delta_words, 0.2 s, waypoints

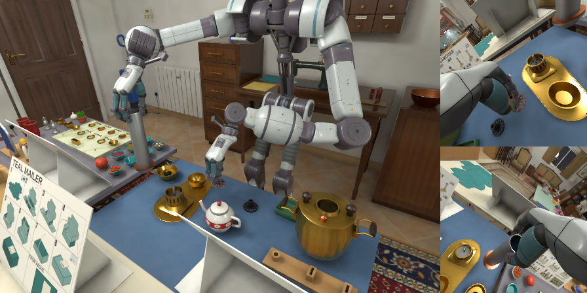R -323 346 882, 0 100 0, -51 0 -86, 47, tips 22 25 153, 30 92 154, 6 93 154. L -36 607 854, 0 100 -1, 51 1 86, 8, tips 22 -46 152, 30 -71 154, 5 -76 154. Base. Camera 662, -2 49 87, 100 4 0

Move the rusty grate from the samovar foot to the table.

R right 1 up 2 tipaway 0 close 15t501528493i499481496m500489497 L right 41 down 31 away 11 tipaway 0 close 8t501489496i499505498m501506498 B500500500
